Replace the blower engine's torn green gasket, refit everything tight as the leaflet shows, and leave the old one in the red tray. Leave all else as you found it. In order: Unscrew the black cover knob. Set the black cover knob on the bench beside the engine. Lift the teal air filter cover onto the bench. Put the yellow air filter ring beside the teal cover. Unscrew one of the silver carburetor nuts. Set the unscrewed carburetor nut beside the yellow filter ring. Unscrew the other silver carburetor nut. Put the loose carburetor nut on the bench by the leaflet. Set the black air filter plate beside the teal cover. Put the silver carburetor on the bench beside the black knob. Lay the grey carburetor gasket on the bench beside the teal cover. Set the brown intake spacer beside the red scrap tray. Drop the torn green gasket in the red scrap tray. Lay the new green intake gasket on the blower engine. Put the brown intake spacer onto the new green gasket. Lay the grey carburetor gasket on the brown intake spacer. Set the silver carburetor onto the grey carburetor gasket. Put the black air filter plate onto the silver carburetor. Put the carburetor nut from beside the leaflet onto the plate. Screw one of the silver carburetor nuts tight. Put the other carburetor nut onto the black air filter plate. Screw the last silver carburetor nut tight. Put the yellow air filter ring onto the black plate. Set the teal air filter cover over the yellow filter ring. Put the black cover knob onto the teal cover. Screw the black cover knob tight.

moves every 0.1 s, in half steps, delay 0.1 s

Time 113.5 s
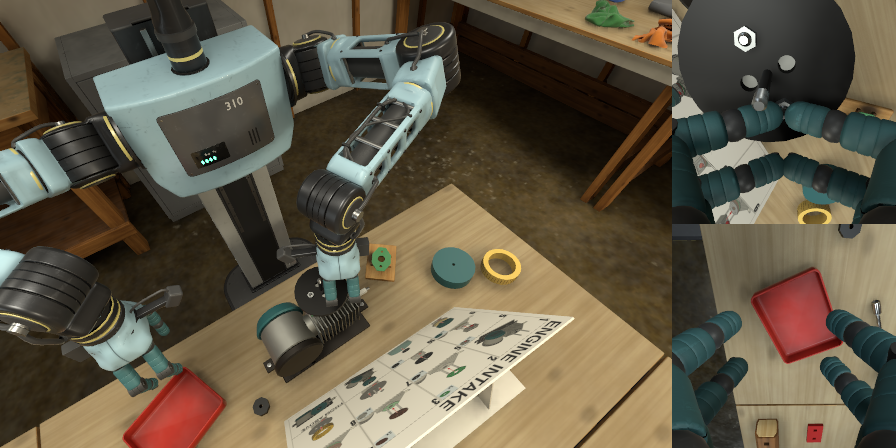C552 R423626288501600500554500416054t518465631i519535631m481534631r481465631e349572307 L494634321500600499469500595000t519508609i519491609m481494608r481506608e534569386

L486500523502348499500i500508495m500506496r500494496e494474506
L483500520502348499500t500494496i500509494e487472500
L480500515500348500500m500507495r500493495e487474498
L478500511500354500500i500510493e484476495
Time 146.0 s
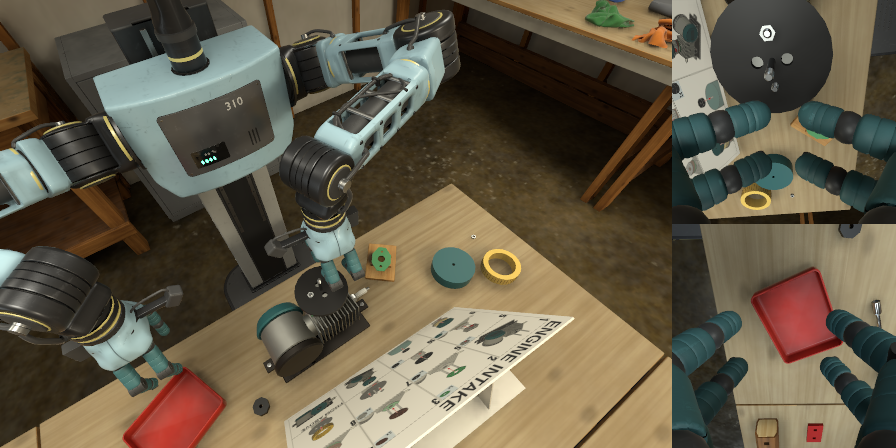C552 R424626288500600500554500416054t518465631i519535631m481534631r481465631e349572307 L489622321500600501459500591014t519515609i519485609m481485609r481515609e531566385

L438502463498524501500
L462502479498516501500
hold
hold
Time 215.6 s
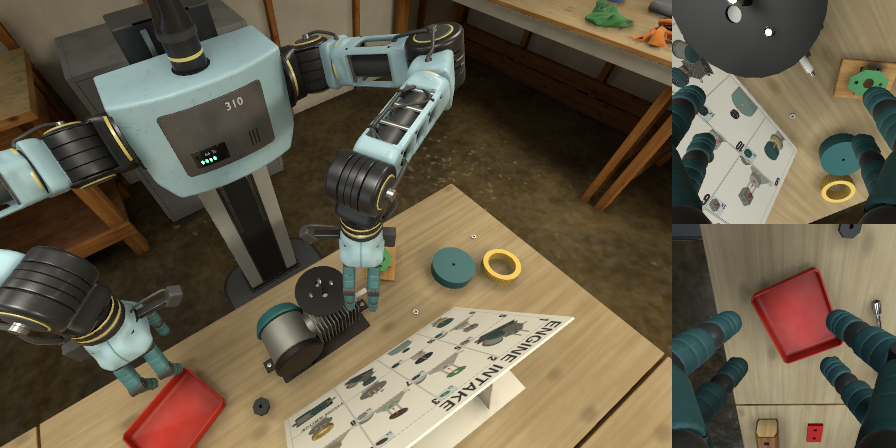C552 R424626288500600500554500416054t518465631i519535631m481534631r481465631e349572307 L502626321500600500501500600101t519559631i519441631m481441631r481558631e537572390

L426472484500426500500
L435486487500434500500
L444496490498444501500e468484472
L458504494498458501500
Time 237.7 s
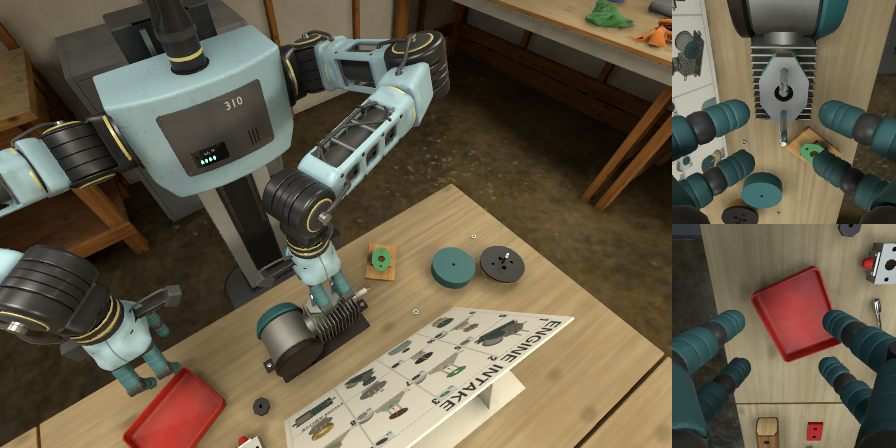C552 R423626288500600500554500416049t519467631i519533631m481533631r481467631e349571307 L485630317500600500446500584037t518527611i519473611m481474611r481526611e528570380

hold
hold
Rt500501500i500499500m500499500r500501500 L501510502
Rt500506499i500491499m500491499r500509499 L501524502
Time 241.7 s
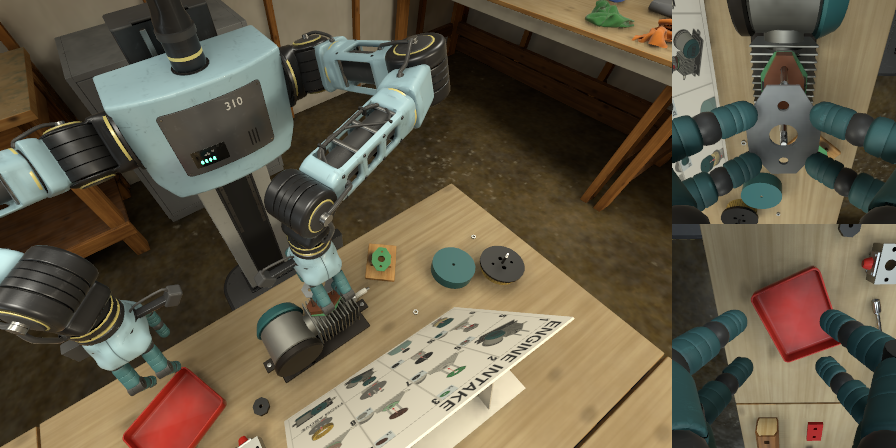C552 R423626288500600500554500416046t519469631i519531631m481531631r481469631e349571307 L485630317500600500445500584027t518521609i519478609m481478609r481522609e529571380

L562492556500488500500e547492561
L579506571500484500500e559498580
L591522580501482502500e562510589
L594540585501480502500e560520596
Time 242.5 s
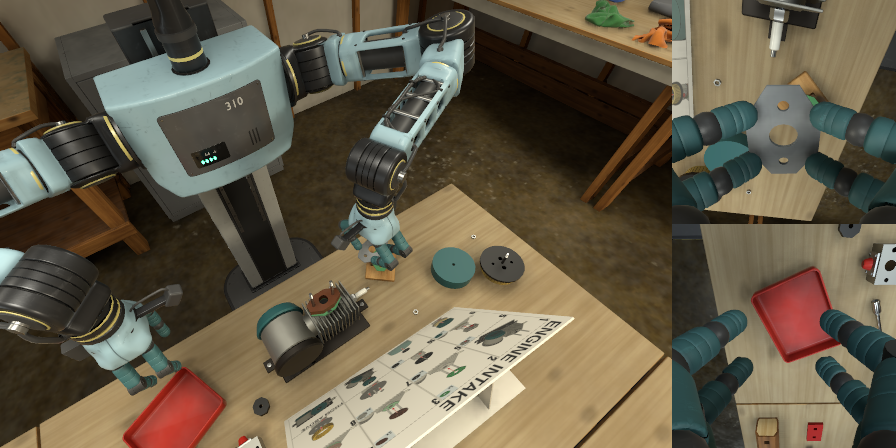C552 R424625288500600500554500416046t519469631i519531631m481531631r481469631e349571307 L511638339500600499431500573027t518521609i519478609m481478609r481522609e545574405

L592564584502480499500
L592562584502482499500e516530602
L592562584502482499500
L591562582502482499500
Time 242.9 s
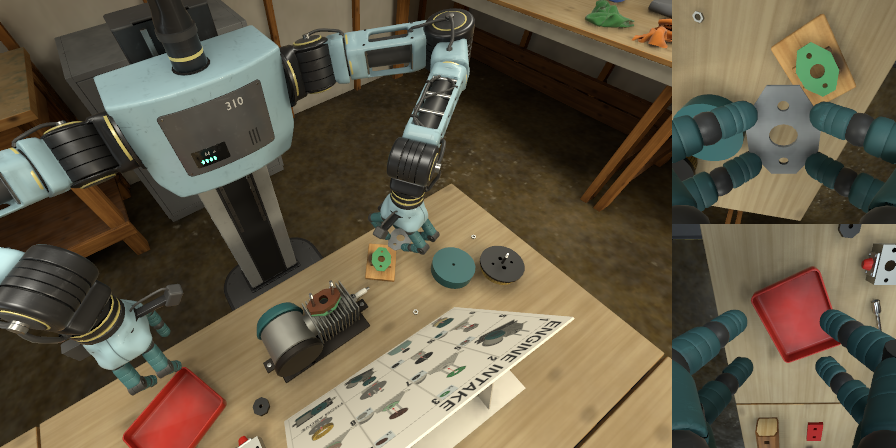C552 R424625288500600500554500416046t519469631i519531631m481531631r481469631e349571307 L527649352499600500424500565027t518521609i519478609m481478609r481522609e550580422

L591562582500480500500
L591562582499480498500
L591562582499480498500
L591562582501480497500
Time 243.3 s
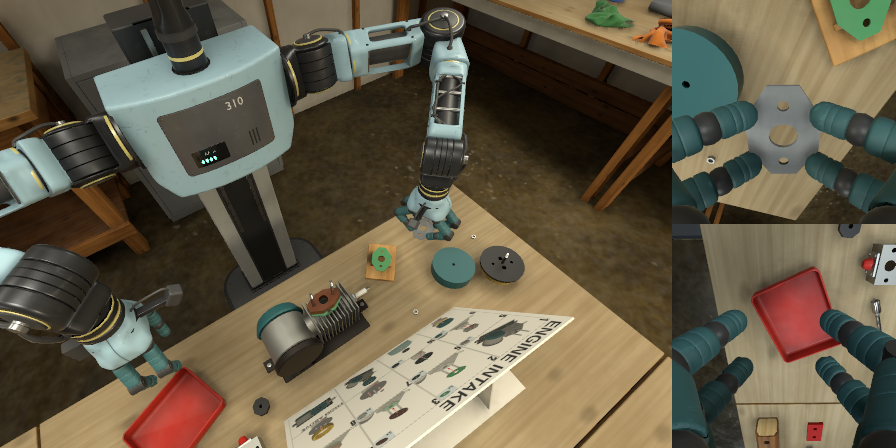C552 R424625288500600500554500416046t519469631i519531631m481531631r481469631e349571307 L542659365499600499417500556027t518521609i519478609m481478609r481521609e550586438

L589562581501482497500
L574568567501484497500
L556572551501488497500
L531570530
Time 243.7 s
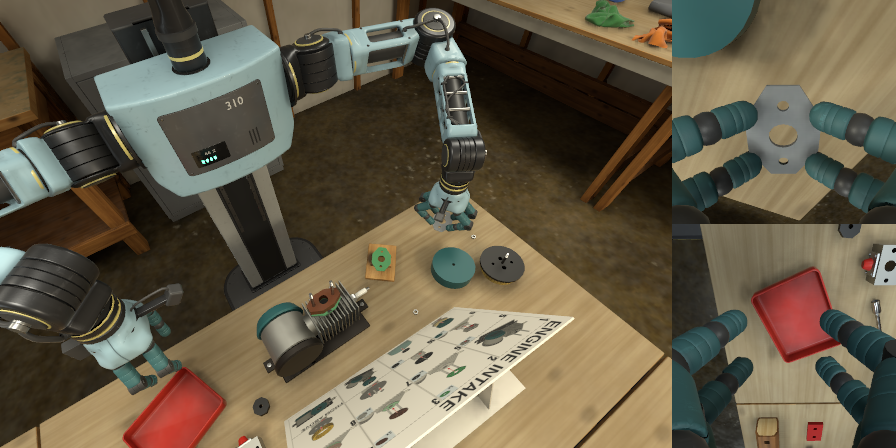C552 R424625288500600500554500416046t519469631i519531631m481531631r481469631e349571307 L556670377499600500412499547027t518521609i519478609m481478609r481521609e548590449

L515562514
L504548505
L499534503
L499518503
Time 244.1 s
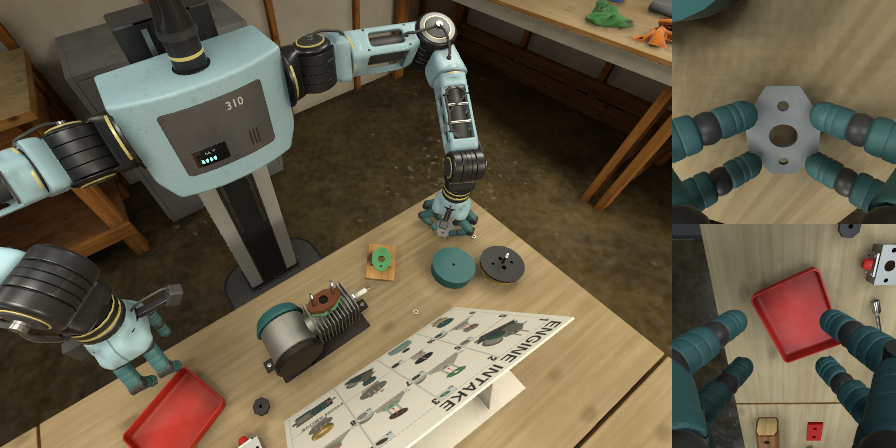C552 R424625288500600500554500416046t519469631i519531631m481531631r481469631e349571307 L559680380500600500411500546027t518521609i519478609m481478609r481521609e548592448

hold
hold
L498500501
hold
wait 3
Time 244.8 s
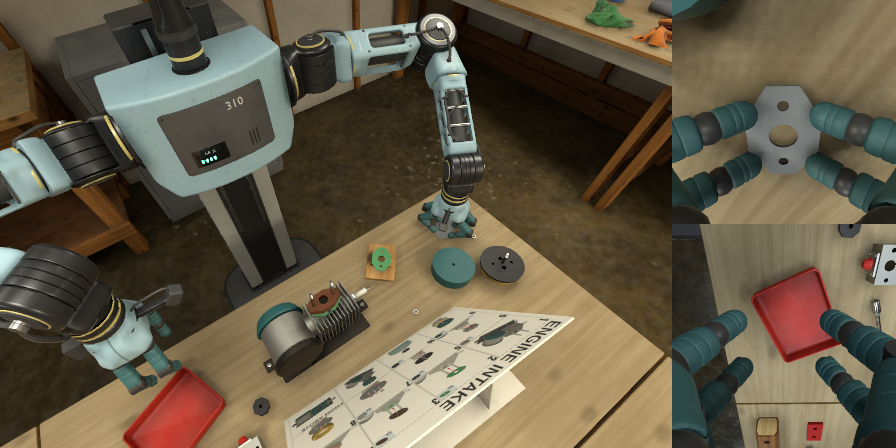C552 R424625288500600500554500416046t519469631i519531631m481531631r481469631e349571307 L559682380500600500411500546027t518521609i519478609m481478609r481521609e548592448

L496500499
hold
hold
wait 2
R511500507 Lt500495497i500507496m500508496r500493496
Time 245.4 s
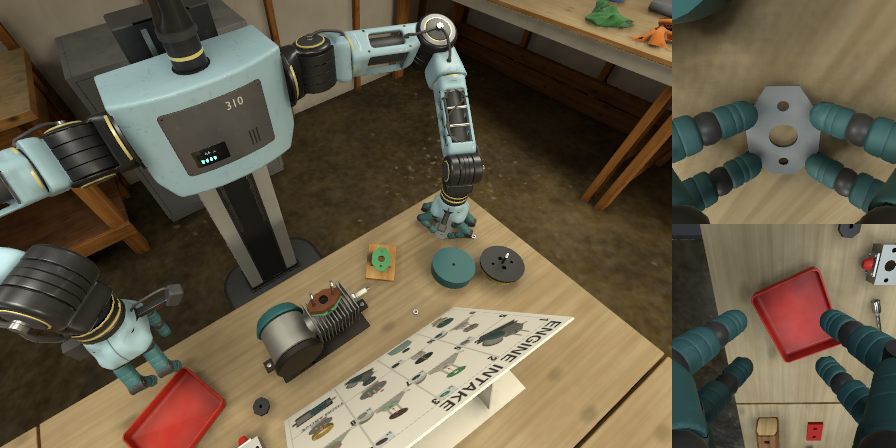C552 R424625288500600500554500416046t519469631i519531631m481531631r481469631e349571307 L559682380500600500411500546027t518521609i519478609m481478609r481521609e548592447

R523500514 Lt500499500i500503499m500503499r500498499
R548498527 Lt500504501i500497501m500497501r500503501
R570498536 Lt500506502i500495502m500495502r500505502
R593498548e587464476 Lt500506502i500494502m500494502r500506502
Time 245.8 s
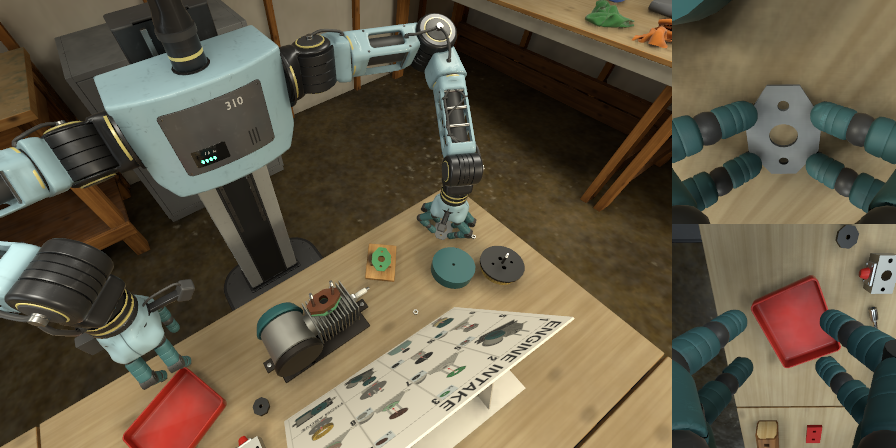C552 R428625291500600500554500416046t519469631i519531631m481531631r481469631e352570305 L559682380500600500411500546029t518523609i519477609m481478609r481522609e548592447

R608498556e605460479 L500498500t500505502i500495502m500494502r500506502
R618498561e617462484 L501490502t500504502i500496502m500495502r500505502e500492500
R623498562e620468489 L498476501
R623498562e623476497 L495450497498502501500r500502501
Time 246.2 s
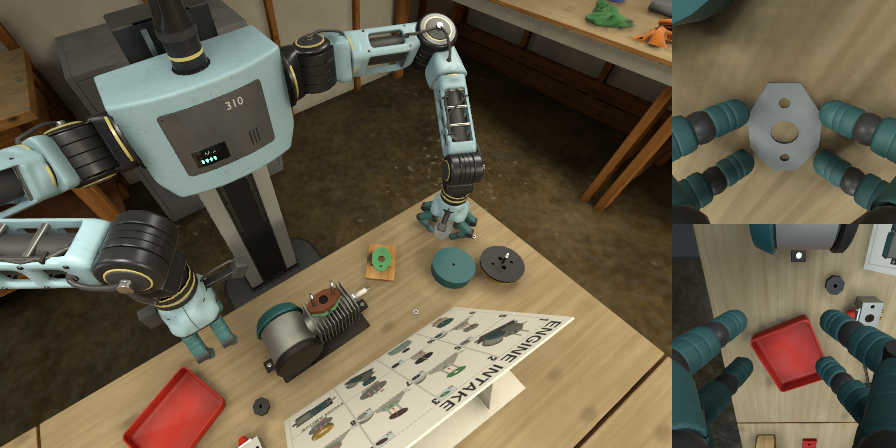C552 R446625299499600499554500416046t519469631i519531631m481531631r481469631e368564302 L559681380500600500411500546038t518527612i519473611m481473611r481527612e548592447

R621496562e625482504 L487426492500506500500t500500499i500499500m500500499r500500499
R619498563e624488513 L473406481500516500500t500499499i500500499m500501499r500499499
R619496563e622494520 L459396469500526500500i500501499
R613498558e613498525 L447390458500532500500
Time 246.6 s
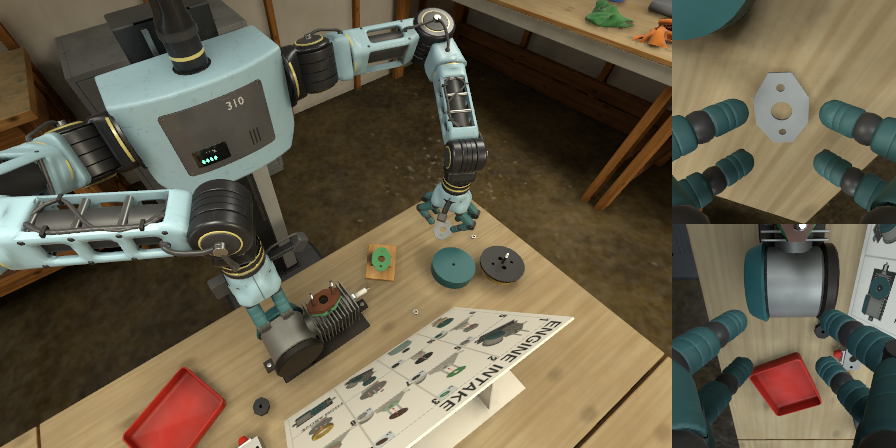C552 R466625308499600500554500416046t519469631i519531631m481531631r481469631e388560302 L557669378500600499413500550038t518527611i519473611m481473611r481527611e547590450

R601498552e601502529 L442388456501534502500
R576498541 L441388454503536501500
R553500527 L439388454503536501500
R528498516 L439388452500536500500
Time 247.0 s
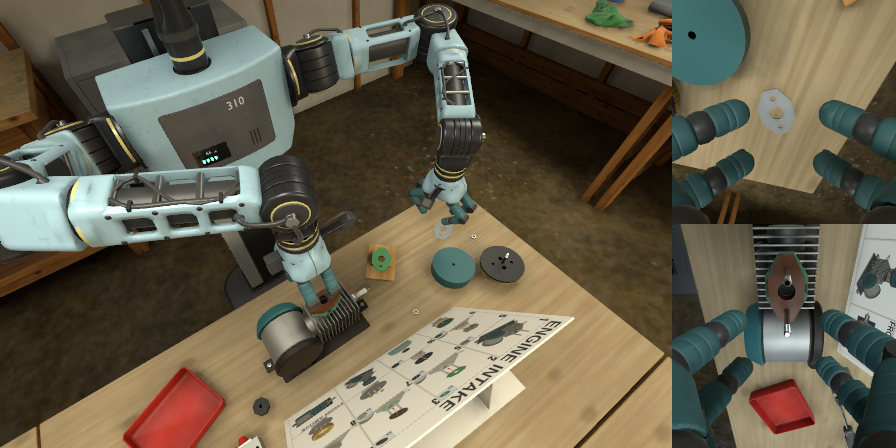C552 R482625316499600500554500416046t519469631i519531631m481531631r481469631e406560306 L548651371500600499424500565037t518527611i519473611m481473611r481527611e548587448

R511498507501500497500 L439388454500536500500
R501498504 L444398457500532500500
L452410463501528502500
L464430472501522502500
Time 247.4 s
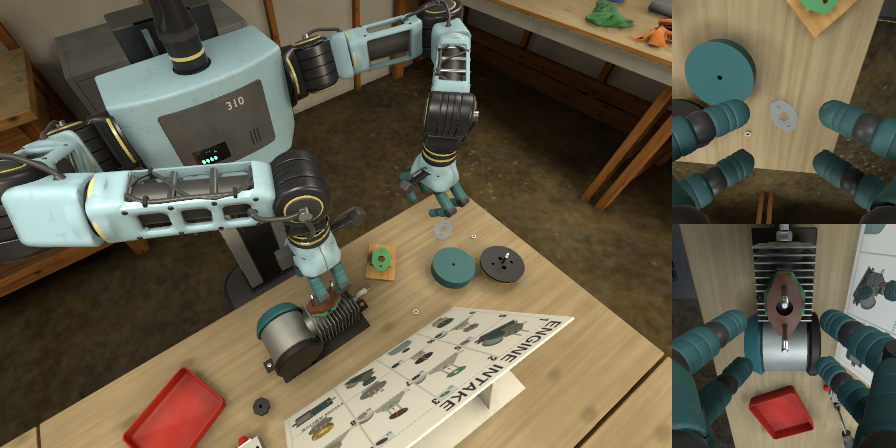C552 R485625318500600500554500416046t519469631i519531631m481531631r481469631e409560307 L539634363500600499438501579037t518527611i519473611m481473611r481527611e549581440

R498500501 L473452481501516502500
L484472490
hold
hold
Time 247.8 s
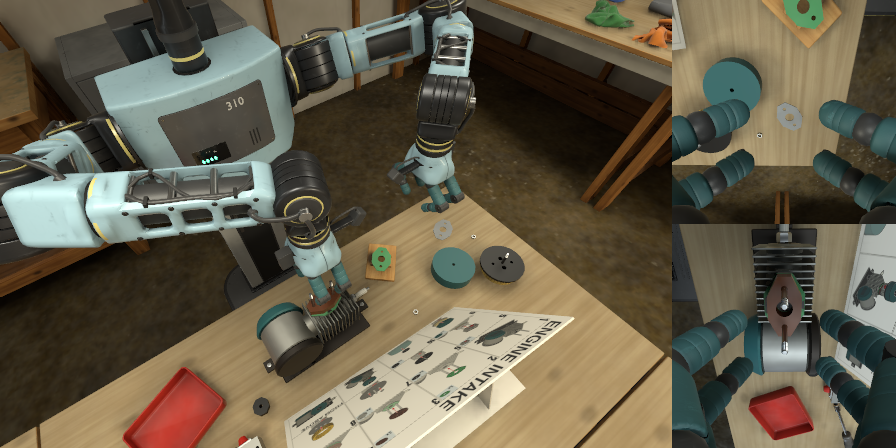C552 R485625318500600500554500416046t519469631i519531631m481531631r481469631e410561307 L535626360500600500445500584037t518527611i519473611m481473611r481527611e550578435

L496498499
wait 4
R495498497
hold
hold
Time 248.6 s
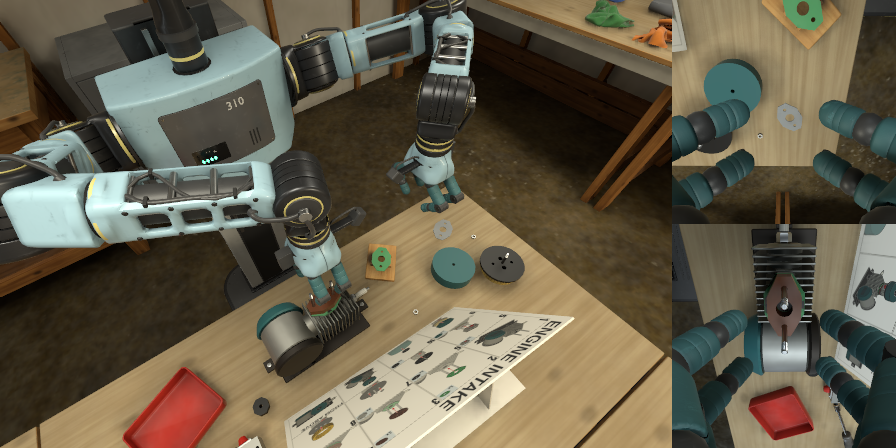C552 R485625317500600500554500416046t519469631i519531631m481531631r481469631e409561307 L535626360499600500446500584037t518527611i519473611m481473611r481527611e550577435

R496500499
hold
hold
R496512501 Lt500501501i500499501m500499501r500501501
R497528503
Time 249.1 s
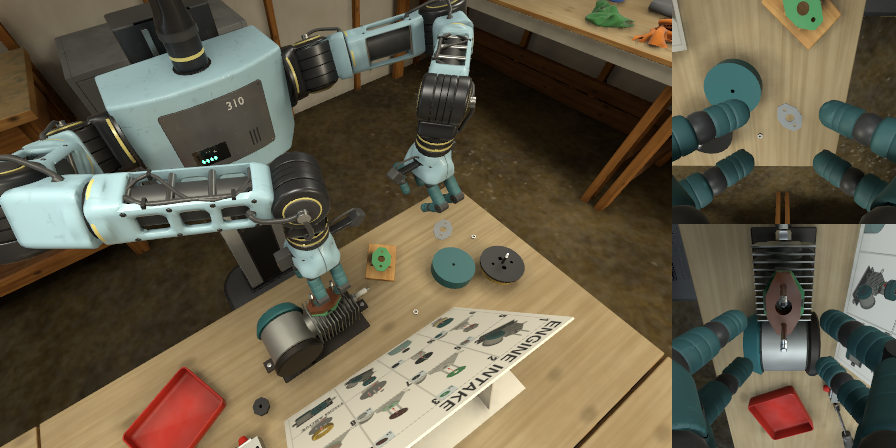C552 R485625317500600500554500416046t519469631i519531631m481531631r481469631e409561307 L535626360499600500446500584037t518527611i519473611m481473611r481527611e550577435

R497552503 Lt500501501
R497568503 Li500499501
R497578503e513526494
R496576501
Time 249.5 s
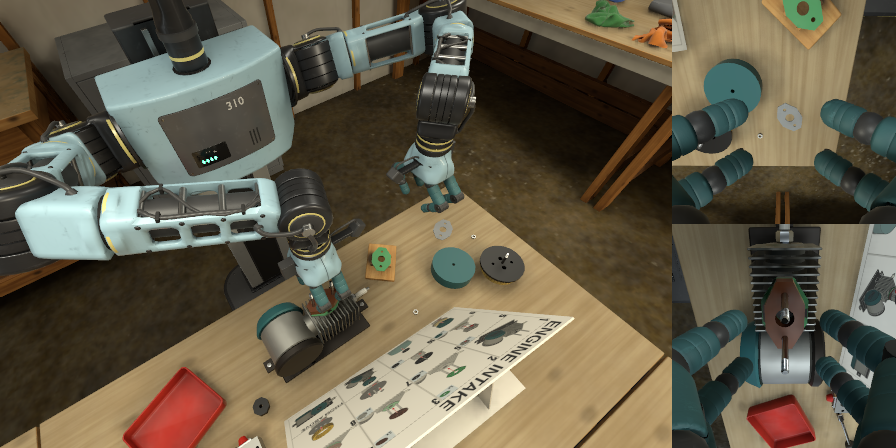C552 R485633317500600500554500416046t519469631i519531631m481531631r481469631e410564306 L535626360499600500446500584039t518528612i519472612m481472612r481528612e550577435

R496562501499502498500
R498544501
R498524501
hold
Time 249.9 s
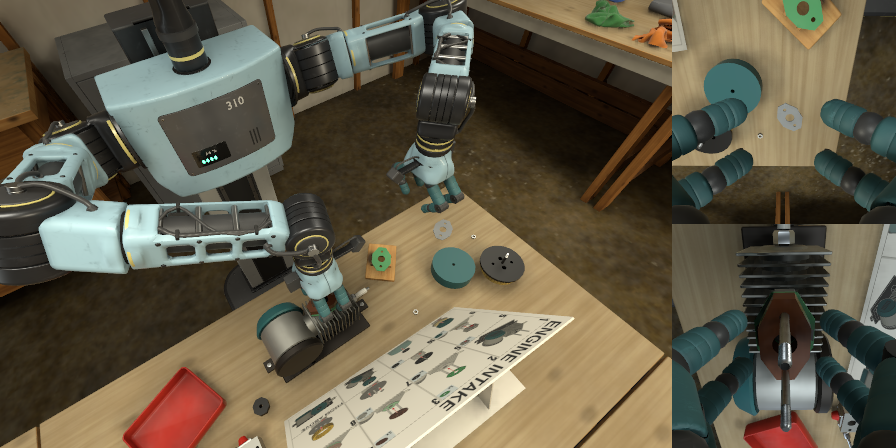C552 R485643317500600500554500416046t519469631i519531631m481531631r481469631e412567305 L535626360499600500446500584040t518528612i519472612m481472612r481528612e550577435

hold
hold
Rt500506500i500494500m500494500r500506500
Rt500503500i500497500m500497500r500503500
Rt500507499i500489498m500489498r500511498
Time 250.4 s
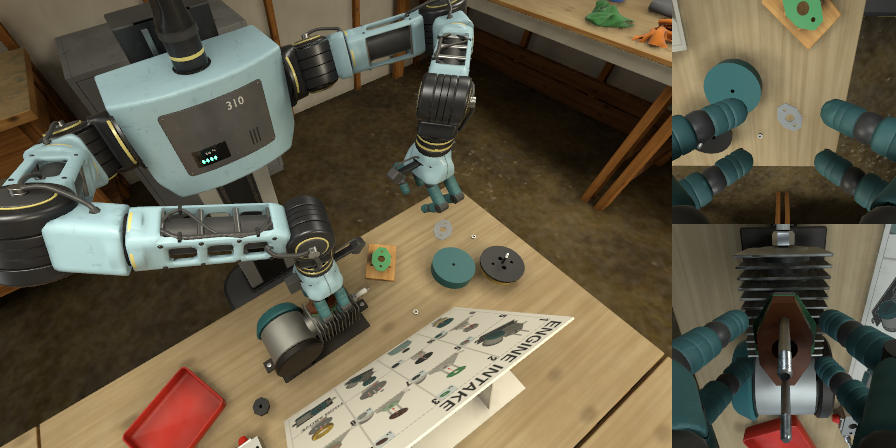C552 R485644317500600500554500416042t519471631i519529631m481529631r481471631e412568305 L535626360499600500446500584040t518528612i519472612m481472612r481528612e550577435

Rt500505500i500494500m500495500r500505500
Rt500505500i500495500m500495500r500505500
Rt500504500i500496500m500496500r500504500
R496500501t500502499m500497499r500503499
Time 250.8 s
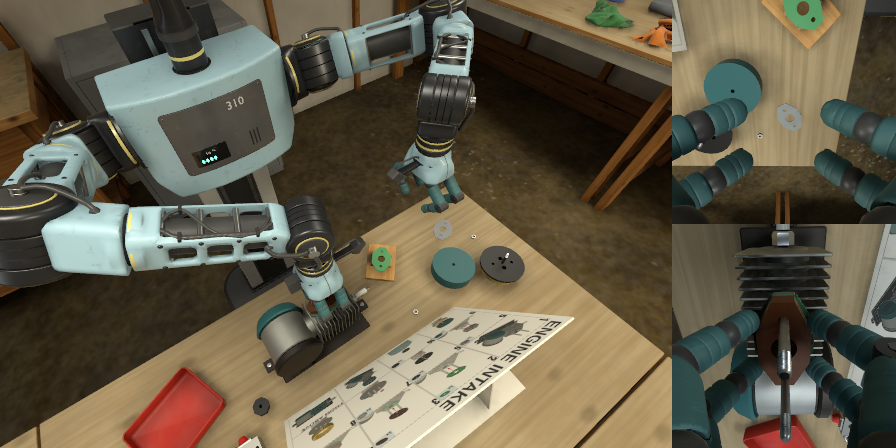C552 R485644317500600500554500416029t519477631i519522631m481523631r481477631e412568305 L535626360499600500446500584040t518528612i519472612m481472612r481528612e550577435

Rt500507497i500488496m500488496r500512496
Rt500513495i500479492m500479492r500521492
Rt500514495i500476490m500476491r500523491
R496496501
R496490501m500478491
R496480501t499513496i500478491
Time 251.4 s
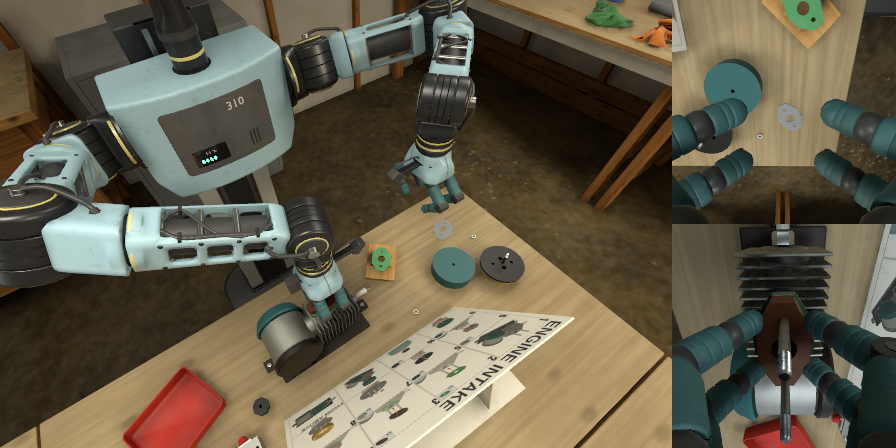C552 R485644317500600500554500416024t519480630i519520630m481520630r481479630e412568305 L535626360499600500446500584040t518528612i519472612m481472612r481528612e550577435

R496468501
R496456501
R496446501
R498440501
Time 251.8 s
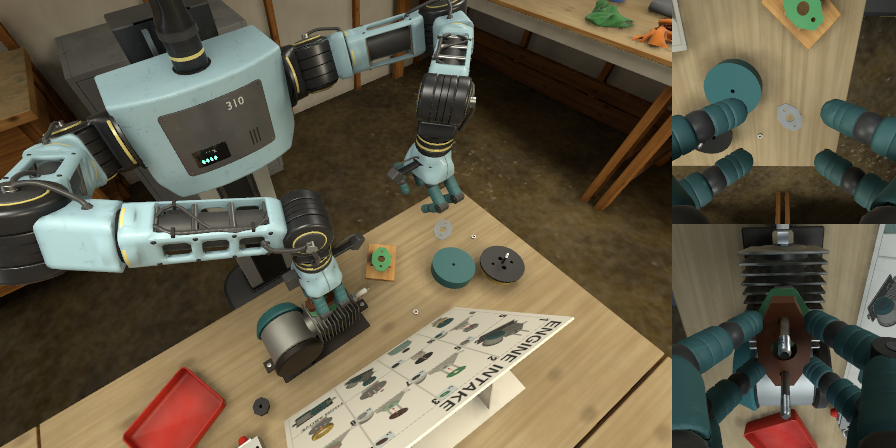C552 R485640317501600500554500416024t519480630i519520630m481521630r481479630e411566305 L535626360499600500446500584040t518528612i519472612m481472612r481528612e550577435

R496436501
R496436501e497474509
R496446501
R499458503
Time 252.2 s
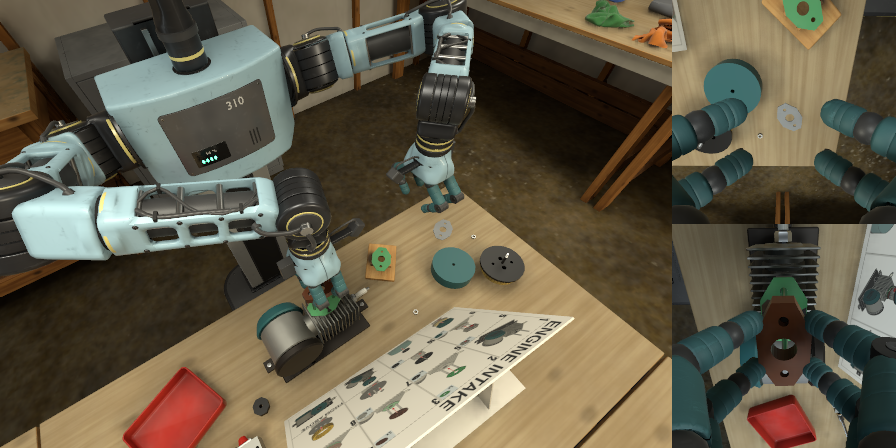C552 R485630317501600500554500416024t519480630i519520630m481521630r481480630e409563306 L535626360499600500446500584040t518528612i519472612m481472612r481528612e550577435

R498474501
R498486501
hold
hold
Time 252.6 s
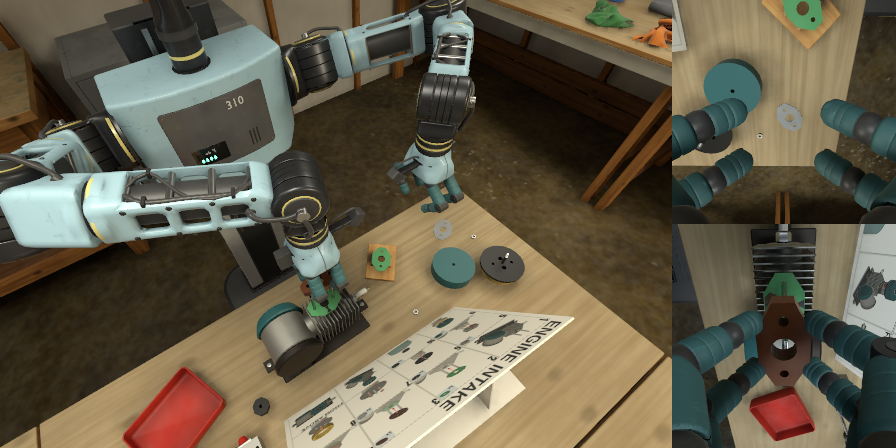C552 R485625317500600500554500416024t519480630i519520630m481521630r481479630e409560307 L535626360499600500446500584040t518528612i519472612m481472612r481528612e550577435

hold
R484494497500496500500
R470490493500492500500
R442492483500484500500
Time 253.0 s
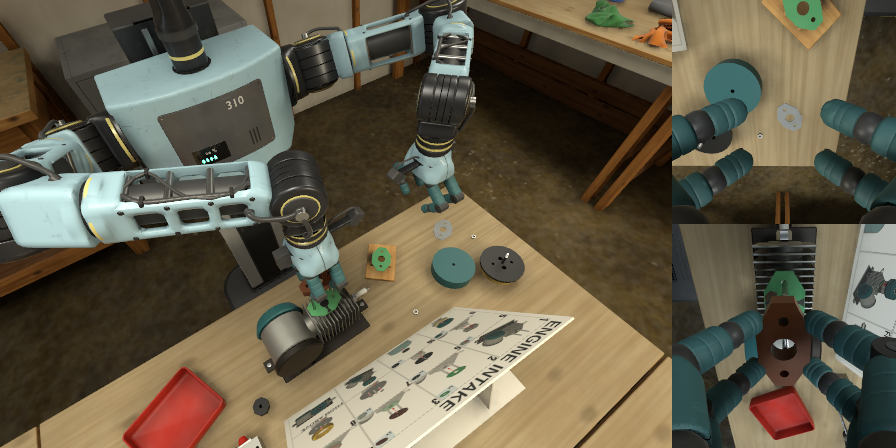C552 R484624317500600500554500416024t519480630i519520630m481521630r481479630e409560307 L535626360499600500446500584040t518528612i519472612m481472612r481528612e550577435

R416498474500476500500
R394516464501470502500e402506470
R380532460501466502500e390516472
R375550458501464502500e385526476
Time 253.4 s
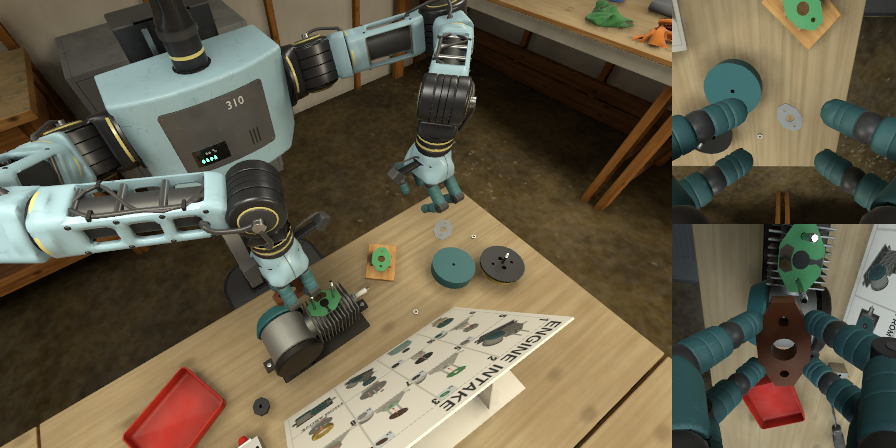C552 R471625313501600500565499424024t519480630i519520630m481521630r481479630e397560303 L535626360499600500446500584040t518528612i519472612m481472612r481528612e550577435

R374562460501464502500e385536480
R376568460501464502500
R377572462499466503500
R384582466499468503500
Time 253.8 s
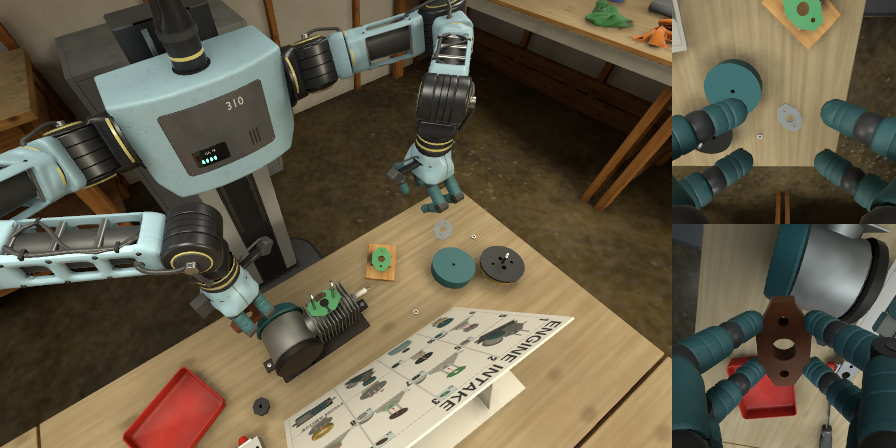C552 R451635306501600500579500439024t519480630i519520630m481521630r481479630e378565300 L535626360499600500446500584040t518528612i519472612m481472612r481528612e550577435

R396594470501472502500
R419612476501478502500e438554503
R442624483501484502500e472548498
R465626490499490503500e493548492
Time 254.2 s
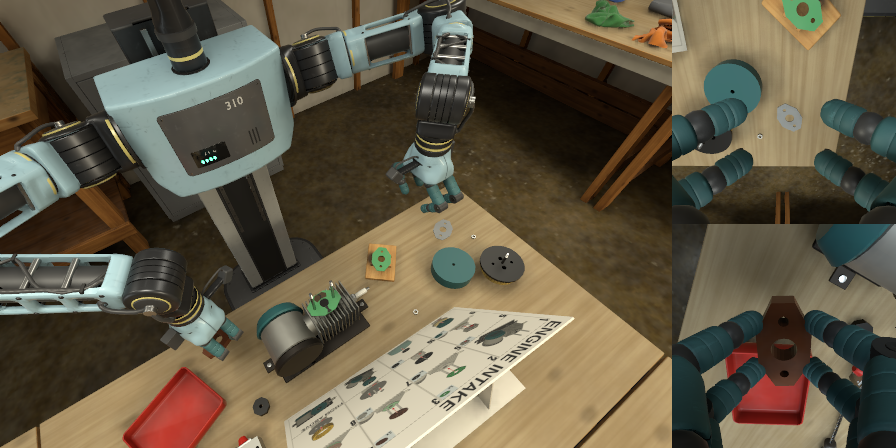C552 R435651301500600500587500451024t519480630i519520630m481521630r481479630e362574300 L534626360499600500446500584040t518528612i519472612m481472612r481528612e550577435

R480618496498494501500e507554489
R489598499e512550490
R494578502
R496556501
